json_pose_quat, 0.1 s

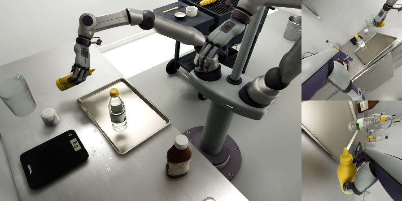R 707 -459 111, 55 -34 -76, 36 92 -14, 51, tips 18 16 137, 26 85 138, 5 81 138, -14 77 134. L 390 42 288, 0 0 -100, -97 23 0, 106, tips 17 12 136, 28 -115 137, 6 -116 138, -18 -116 134. Camera 1025 349 768, -49 -49 -72, -70 72 -1
{"right": {"position": [0.707, -0.459, 0.111], "rotation": [0.318, 0.152, 0.927, -0.129], "gripper": 0.051, "thumb": [0.018, 0.016, 0.137], "index": [0.026, 0.085, 0.138], "middle": [0.005, 0.081, 0.138], "ring": [-0.014, 0.077, 0.134]}, "left": {"position": [0.390, 0.042, 0.288], "rotation": [0.000, 0.620, -0.785, 0.000], "gripper": 0.106, "thumb": [0.017, 0.012, 0.136], "index": [0.028, -0.115, 0.137], "middle": [0.006, -0.116, 0.138], "ring": [-0.018, -0.116, 0.134]}}

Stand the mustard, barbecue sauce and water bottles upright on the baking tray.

{"right": {"position": [0.692, -0.446, 0.119], "rotation": [0.271, 0.208, 0.936, -0.087], "gripper": 0.037, "thumb": [0.018, 0.041, 0.132], "index": [0.025, 0.068, 0.135], "middle": [0.005, 0.073, 0.135]}}
